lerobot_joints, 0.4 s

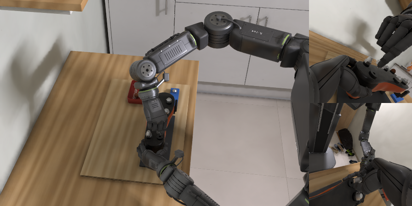R joints 92 27 -101 74 132 -74 -85, 518 -60 176, 0 0 -100, -54 84 0, 6, tips 12 26 104, 13 52 105, 5 38 53, -8 34 48, -18 34 44. L joints 18 14 -33 93 61 -29 41, 532 -58 107, -1 -97 -26, -100 1 0, 59, tips 13 -5 105, 18 -77 106, 3 -76 106, -11 -74 102, -23 -73 92. Torso joints 714. Base. Camera 408 816 1118, 10 -72 -68, -99 -14 0
{"right_j1.pos": 92.2, "right_j2.pos": 26.7, "right_j3.pos": -101.5, "right_j4.pos": 73.5, "right_j5.pos": 132.2, "right_j6.pos": -74.1, "right_j7.pos": -85.0, "right_grip.pos": 7, "right_thumb_x.pos": 12.3, "right_thumb_y.pos": 26.1, "right_thumb_z.pos": 104.2, "right_index_x.pos": 12.9, "right_index_y.pos": 51.5, "right_index_z.pos": 105.2, "right_middle_x.pos": 5.3, "right_middle_y.pos": 37.6, "right_middle_z.pos": 52.9, "right_ring_x.pos": -8.1, "right_ring_y.pos": 34.2, "right_ring_z.pos": 47.8, "right_little_x.pos": -18.0, "right_little_y.pos": 33.8, "right_little_z.pos": 43.7, "left_j1.pos": 17.8, "left_j2.pos": 13.8, "left_j3.pos": -33.1, "left_j4.pos": 93.4, "left_j5.pos": 61.4, "left_j6.pos": -29.2, "left_j7.pos": 40.6, "left_grip.pos": 74, "left_thumb_x.pos": 13.1, "left_thumb_y.pos": -4.6, "left_thumb_z.pos": 104.6, "left_index_x.pos": 17.5, "left_index_y.pos": -77.1, "left_index_z.pos": 105.8, "left_middle_x.pos": 3.3, "left_middle_y.pos": -76.1, "left_middle_z.pos": 105.5, "left_ring_x.pos": -10.5, "left_ring_y.pos": -74.4, "left_ring_z.pos": 101.9, "left_little_x.pos": -23.2, "left_little_y.pos": -72.7, "left_little_z.pos": 92.4, "t1.pos": 714.4, "forward.pos": 0.0, "left.pos": 0.0, "turn_left.pos": 0.0}

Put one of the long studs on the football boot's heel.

{"right_j1.pos": 92.1, "right_j2.pos": 27.1, "right_j3.pos": -101.5, "right_j4.pos": 74.0, "right_j5.pos": 132.1, "right_j6.pos": -73.9, "right_j7.pos": -85.1, "right_grip.pos": 0, "right_thumb_x.pos": 13.7, "right_thumb_y.pos": 41.2, "right_thumb_z.pos": 99.4, "right_index_x.pos": 15.2, "right_index_y.pos": 37.4, "right_index_z.pos": 99.5, "right_middle_x.pos": 5.2, "right_middle_y.pos": 37.7, "right_middle_z.pos": 52.8, "right_ring_x.pos": -8.1, "right_ring_y.pos": 34.4, "right_ring_z.pos": 47.5, "right_little_x.pos": -17.7, "right_little_y.pos": 33.8, "right_little_z.pos": 43.7, "left_j1.pos": 17.8, "left_j2.pos": 13.8, "left_j3.pos": -33.2, "left_j4.pos": 93.4, "left_j5.pos": 61.3, "left_j6.pos": -29.3, "left_j7.pos": 40.6, "left_grip.pos": 55, "left_thumb_x.pos": 13.1, "left_thumb_y.pos": -35.6, "left_thumb_z.pos": 99.6, "left_index_x.pos": 16.8, "left_index_y.pos": -60.0, "left_index_z.pos": 105.7, "left_middle_x.pos": 4.3, "left_middle_y.pos": -66.1, "left_middle_z.pos": 103.5, "left_ring_x.pos": -9.7, "left_ring_y.pos": -69.1, "left_ring_z.pos": 101.5, "left_little_x.pos": -23.6, "left_little_y.pos": -73.7, "left_little_z.pos": 91.6, "t1.pos": 714.4, "forward.pos": -0.2, "left.pos": -0.1, "turn_left.pos": 0.0}
